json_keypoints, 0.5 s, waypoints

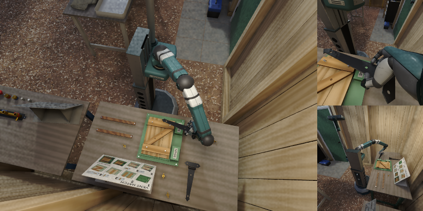R 359 -410 1011, -56 -14 -82, 7 98 -21, 24, tips 17 21 108, 16 74 109, 7 45 63. Base. Camera 268 -759 2198, -11 37 -92, 96 27 -1
{"arm": {"points": [426.1, -393.0, 1109.7, 358.0, -431.1, 1015.9, 360.9, -388.2, 1006.7], "thumb": [17.1, 20.6, 107.7], "index": [16.2, 74.2, 108.5], "middle": [6.5, 45.0, 63.0]}, "base": [0.0, 0.0, 0.000]}

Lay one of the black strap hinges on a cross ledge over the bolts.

{"arm": {"points": [395.1, -376.6, 1075.6, 336.4, -398.2, 972.2, 333.6, -369.5, 971.8], "thumb": [16.8, 41.7, 97.8], "index": [21.2, 51.2, 96.5], "middle": [6.6, 45.1, 62.9]}, "base": [-0.1, 0.0, 0.000]}
